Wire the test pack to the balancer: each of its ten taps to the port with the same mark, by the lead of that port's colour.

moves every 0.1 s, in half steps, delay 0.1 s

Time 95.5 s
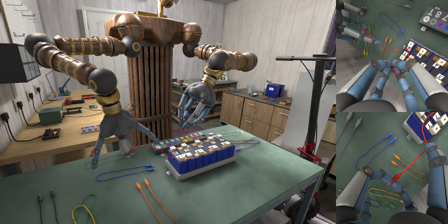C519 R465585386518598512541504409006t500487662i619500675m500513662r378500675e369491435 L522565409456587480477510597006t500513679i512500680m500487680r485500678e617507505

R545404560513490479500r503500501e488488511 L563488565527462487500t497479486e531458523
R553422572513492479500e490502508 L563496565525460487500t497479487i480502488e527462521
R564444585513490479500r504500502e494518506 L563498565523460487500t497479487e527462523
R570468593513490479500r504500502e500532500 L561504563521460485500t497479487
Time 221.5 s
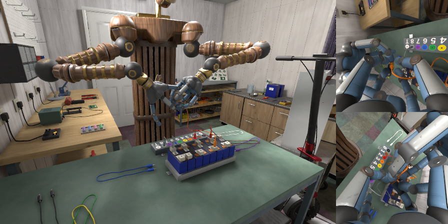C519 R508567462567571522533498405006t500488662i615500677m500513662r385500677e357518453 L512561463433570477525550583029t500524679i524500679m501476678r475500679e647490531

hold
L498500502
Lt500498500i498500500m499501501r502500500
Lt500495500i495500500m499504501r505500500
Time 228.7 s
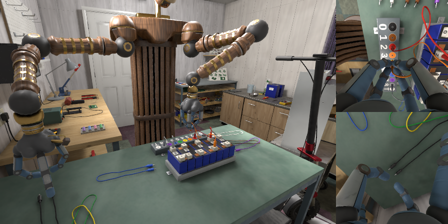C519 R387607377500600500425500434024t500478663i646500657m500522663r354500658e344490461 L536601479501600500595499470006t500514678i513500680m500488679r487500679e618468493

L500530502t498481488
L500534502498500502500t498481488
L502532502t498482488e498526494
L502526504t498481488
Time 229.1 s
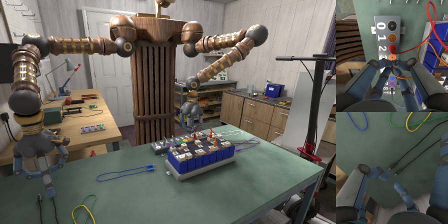C519 R387607377500600500425500434024t500478663i646500657m500522663r354500658e344490461 L536608479500600500595500470006t500514678i513500680m500488679r487500679e618474492

L502520502t498481488i473502482
L502514502t498482488
L500510502t498482488
L500508502t498481488
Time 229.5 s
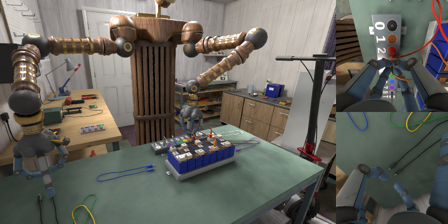C519 R387607377500600500425500434024t500478663i646500657m500522663r354500658e344490461 L536612479500600500595500470006t500514678i513500680m501488679r487500679e617478491

L502508502t498481488
Lt498482488
Lt498482488
Lt498482488
Lt498482488
L502506504t498482488
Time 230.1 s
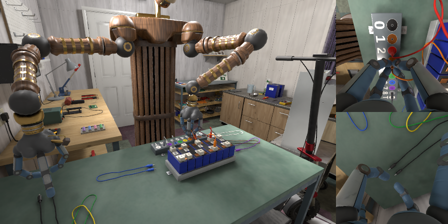C519 R387607377500600500425500434024t500478663i646500657m500522663r354500658e344490461 L536613478500600500595500470006t500514678i513500680m501488679r487500679e617479491

L502512504t498482488
L502518502t498482488
L502520502t498482488
L504528504t498482489
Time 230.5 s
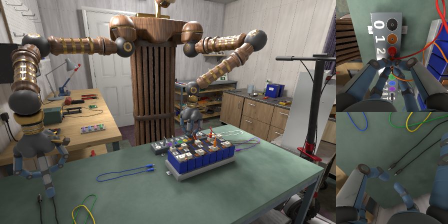C519 R387607377500600500425500434024t500478663i646500657m500522663r354500658e344490461 L536615478500600500595500470006t500514677i513500679m501488679r487500679e617480491

L504532502t500482490i471500480m499528481
L504530502
hold
hold
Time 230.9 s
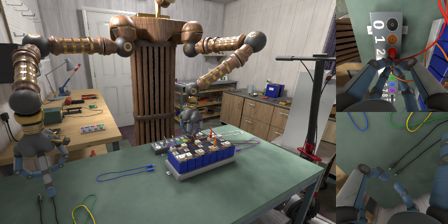C519 R387607377501600500425500434024t500478663i646500657m500522663r354500658e344490461 L536616479500600499595500469006t500514678i513500679m501489678r487501679e617482490

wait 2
L504518502
L504508502
L504504502
L502500502e498492496
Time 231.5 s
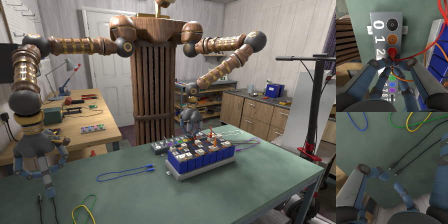C519 R387607377500600500425500434024t500478663i646500657m500522663r354500658e344490461 L536616479500600500595500470006t500514678i513500679m501489678r487501679e617482491

L502498502500500500500
L502498502
hold
hold
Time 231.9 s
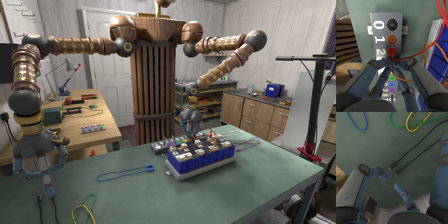C519 R387607377500600500425500434024t500478663i646500657m500522663r354500658e344490461 L536616479500600500595500469006t500514679i513500679m501488679r487500679e617481490

R502524506500502502500 L502500502t500491494i484500491m500515491r516500491
R504552508500506502500e513536485 L502504502t500501500i499500500m500501500r501500500
R504564506500508500500e515542485 Li501500500m500499500r499500500
R502562506498508500500e512542491 L502502502t500501500i501500500m500498500r498500500
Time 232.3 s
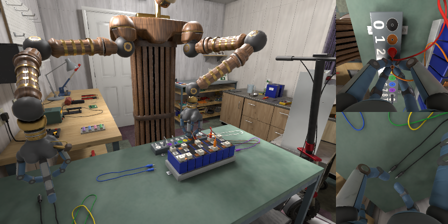C519 R387615378500600500423500436024t500478663i646500657m500522663r354500658e345493460 L536616479500600500595500469009t500516679i514500680m501488679r486501680e617481490

R502552506e510538494 L502486502t500502500i502500499m500498499r498500499
R502540506e510532494 L502466504i502500499m500498499r498500499
R502532504e513526487 L502454504t500508499i510500498m499490499r491500499
R502532504 L500450504t500507500i510500499m499489500r491500500
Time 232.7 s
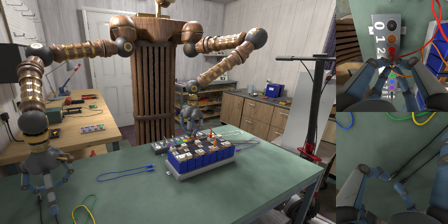C519 R388626378500600500421500438024t500478663i646500657m500522663r354500658e347500459 L536611479500600500595500470013t500518679i516500679m501485678r484500679e617478491

R506522506500504500500 L500434504i508500500m499491501
R510512510500506500500 L498416500m500496501e501426516
R513508511500506500500 L490412492500496502500e497426516
R515508513500508500500 L475420483500490506500e515468521
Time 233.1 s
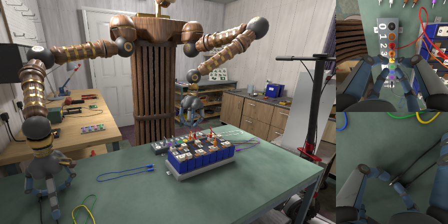C519 R389630379500600500420500441023t500478663i646500657m500521662r354500658e348504458 L536595478500600499595500470029t500524679i525500679m500475679r476500679e618465494

R515508511500508500500 L452448462501482514500e521526511
R514508509500508500500 L433476445503474520500
R512506507500506498500m499502502 L421488434503470522500
R508502508502506498500 L410488426503466524500e477550469
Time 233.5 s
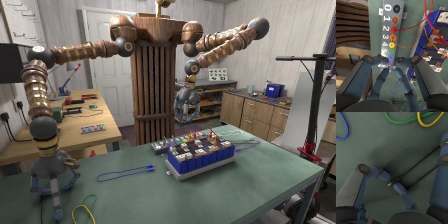C519 R392632381499600499416499445022t500479663i646500657m500521662r354500658e348504458 L524585468489599500598511485029t500525679i525500679m500475679r475500679e620465496

R502500504m500501501 L404488426505464526500e472548467
R498500500t500498501 L404488426505464526500
R496500500 L406488426507466526500
Rm500502501 L406490424507466526500e464558468
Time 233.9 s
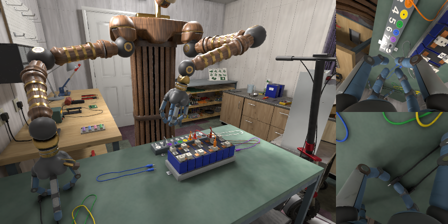C519 R392632381500600500415500447023t500479662i646500657m500521662r354500658e348505458 L502582451472596499595528513029t500525679i525500679m500475679r475500679e614475488

L406494424509466528500e458558468
Rt500499501 L404498424511466528500e452566468
L404500424513466527500e446570468
L404502424513468525500e443568471
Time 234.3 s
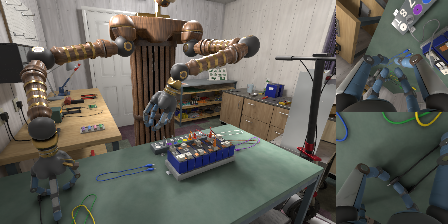C519 R392632381500600500415500447024t500478663i646500657m500521662r354500658e348505458 L481581433454589498581543539029t500525679i525500679m500475679r475500679e605488481

Rm500502502 L404504424515468527500e437572473
L406504424517468527500e431570475
L413504430517472525500e429568479
Rt500499502m501502502 L419504438515474523500e431562483
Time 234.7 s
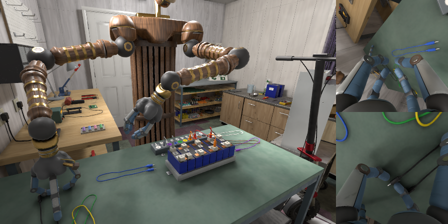C519 R392632381500600500415500447024t500478662i646500657m500521662r354500658e348505458 L460581415439579497560550562029t500525679i525500679m500475679r475500679e591502474

L436502449513480519500e441548489
L456502466509486514500e456538494
L477502481504490508500e474522497
R500500502 L492500494e486512499
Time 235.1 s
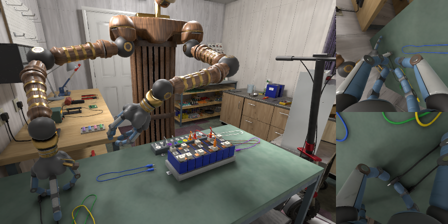C519 R392632381500600500415500447024t500478663i646500657m500522663r354500658e348504458 L447582404430571496546549574029t500525679i525500679m500475679r475500679e578512471

Rm500502502
hold
hold
hold
hold
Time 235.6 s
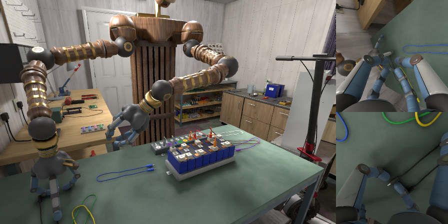C519 R392632381500600500415500447024t500478663i646500657m500522663r354500658e348504458 L446582404430571495544550575029t500525679i525500679m500475679r475500679e577513471

L502498504
hold
Rt500499501m500502501
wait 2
R498500502498508500500t500503500m500497500
R496500502498516500500t500505500m500495500
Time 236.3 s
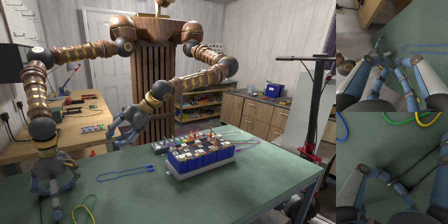C519 R392632381500600500415500447024t500478663i646500657m500522663r354500658e348504458 L446582404430571494544550575029t500525679i525500679m500475679r475500679e578513471

R496498502500512500500t500505500
R498498504t500505500m499495500
Rt500505500m499495500
Rt500505500m500495500
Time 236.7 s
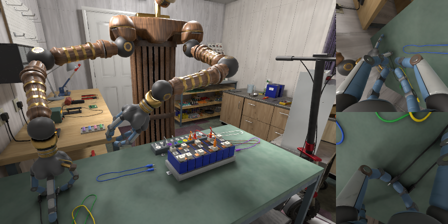C519 R391632381500600500411500454014t500484663i646500657m500517663r354500658e348505459 L446582404430571495544550575029t500525679i525500679m500475679r475500679e578513471

Rt500499500m499500500
Rt500503497i497500503m500495496r502500502
Rt500506494i493500506m500489491r506500505
Rt500510492i492500506m500485488r508500506
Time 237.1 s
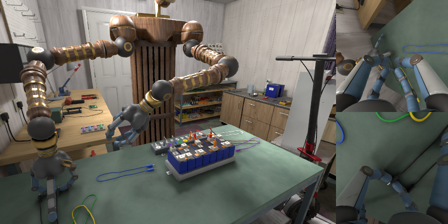C519 R391632381500600500411500454010t500486663i646500657m500515663r355500658e348505459 L446582404430571494544550575029t500525679i525500679m500475679r475500679e578513471

Rt500509494i492500506m500486490r508500506
Rt500509494i492500506r508500506
Ri492500506r508500506
Ri492500506m500486490r508500505
